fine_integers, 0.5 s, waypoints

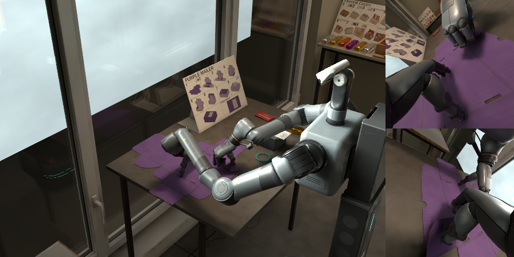R 493 70 24, 0 -1 -100, 65 76 0, 11, tips 17 15 108, 25 42 64, 6 44 75, -13 40 67. L 621 153 16, 3 -3 -100, 0 100 -3, 96, tips 17 13 121, 29 -106 123, 6 -108 125, -18 -107 121. Camera -401 1478 1263, 51 -68 -53, -80 -60 0
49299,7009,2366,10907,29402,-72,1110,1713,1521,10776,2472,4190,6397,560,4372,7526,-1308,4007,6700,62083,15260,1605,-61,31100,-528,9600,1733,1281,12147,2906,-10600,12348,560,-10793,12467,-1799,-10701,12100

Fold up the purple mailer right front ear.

49563,7332,627,10934,29423,-43,1111,1717,1512,10823,2431,4158,6431,560,4363,7526,-1310,4009,6726,61893,15123,-615,-79,31369,-103,8835,1872,788,12262,2906,-10600,12348,560,-10583,12570,-1799,-10702,12099
